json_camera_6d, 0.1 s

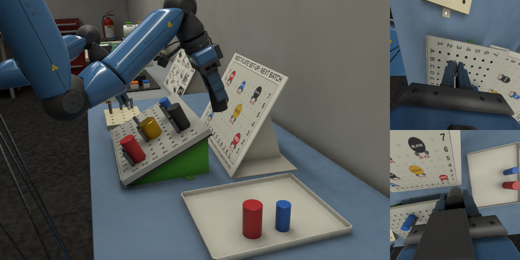R 56 -93 907, 40 81 42, 27 33 -90, 40. L -237 -102 1205, 40 81 43, 87 -48 9, 11. Base. Camera 474, -4 -93 -36
{"right": {"position": [0.056, -0.093, 0.907], "rotation": [0.874, -0.478, 0.088, 0.273, 0.333, -0.903], "gripper": 0.040}, "left": {"position": [-0.237, -0.102, 1.205], "rotation": [-0.277, -0.336, 0.900, 0.874, -0.477, 0.091], "gripper": 0.011}, "base": [0.000, 0.000, 0.000]}

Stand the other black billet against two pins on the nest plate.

{"right": {"position": [0.023, -0.115, 0.936], "rotation": [0.853, -0.517, 0.076, 0.281, 0.331, -0.901], "gripper": 0.030}, "left": {"position": [-0.220, -0.087, 1.166], "rotation": [-0.278, -0.334, 0.901, 0.857, -0.510, 0.075], "gripper": 0.000}, "base": [0.000, 0.000, 0.000]}
